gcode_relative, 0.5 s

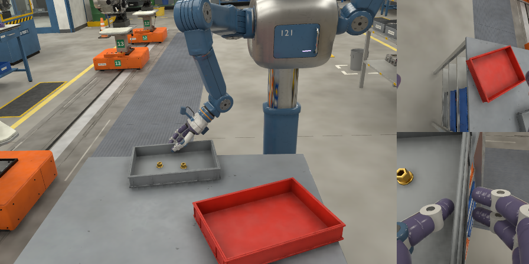R 369 -444 31, 25 -73 -64, -96 -26 -8, 18, tips 0 -18 145, 12 17 146, -12 17 146. L 644 234 422, 66 -33 -67, -6 -92 39, 126, tips 0 75 145, 12 -74 147, -12 -74 147. Camera 1503 -243 621, -90 -9 -42, -7 100 -6

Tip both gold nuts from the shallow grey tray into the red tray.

T1 G91 G1 X0.0 Y0.0 Z0.0 A0.0 B0.0 C0.0 S2.0
T1 M100 (thumb) 0.0 8.9 -0.1
T1 M100 (index) 0.0 -8.2 0.3
T1 M100 (middle) 0.0 -8.2 0.3
